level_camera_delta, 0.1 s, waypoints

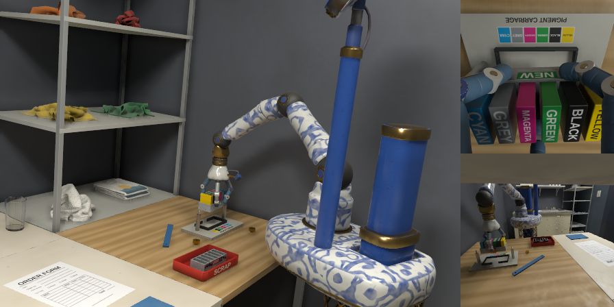R 3 570 1908, 1 100 -2, -87 0 -48, 70, tips 0 -39 146, 33 15 146, -46 28 147. Base. Camera 687, 2 19 98, 99 -10 0

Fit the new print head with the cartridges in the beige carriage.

R501538500502502501486t500509498i490501498m517487497 B500500500
